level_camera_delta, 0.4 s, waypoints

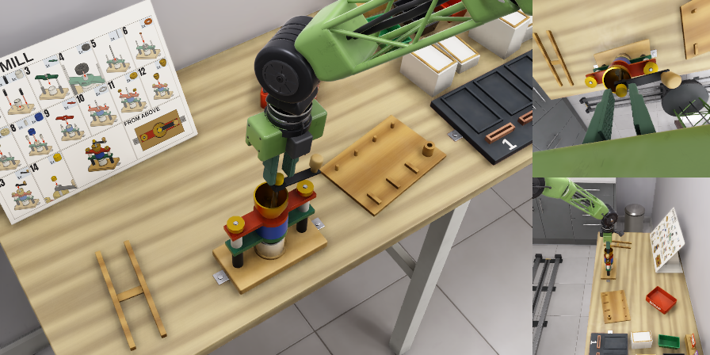R 26 889 679, -8 100 -5, 84 10 54, 25. Base. Camera 1099, 1 79 61, 100 -1 0

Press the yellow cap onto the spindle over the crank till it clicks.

R501495500500500501500 B500500500
